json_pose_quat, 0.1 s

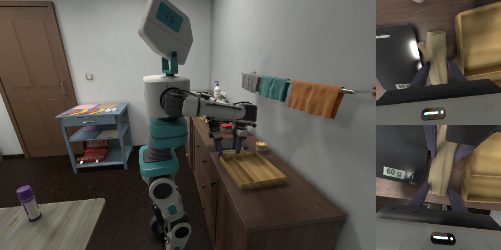R 366 3 17, 19 -3 -98, -13 -99 0, 61. L 469 -17 16, -10 2 -99, -14 -99 -1, 58. Base. Camera -86 -929 588, 24 91 -35, 97 -26 -2
{"right": {"position": [0.366, 0.003, 0.017], "rotation": [0.008, 0.993, -0.067, 0.096], "gripper": 0.061}, "left": {"position": [0.469, -0.017, 0.016], "rotation": [0.008, -0.996, 0.068, 0.052], "gripper": 0.058}, "base": [0.000, 0.000, 0.000]}

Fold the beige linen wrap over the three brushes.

{"right": {"position": [0.367, 0.001, 0.017], "gripper": 0.057}, "left": {"position": [0.469, -0.019, 0.016], "rotation": [0.007, -0.996, 0.068, 0.052], "gripper": 0.054}}
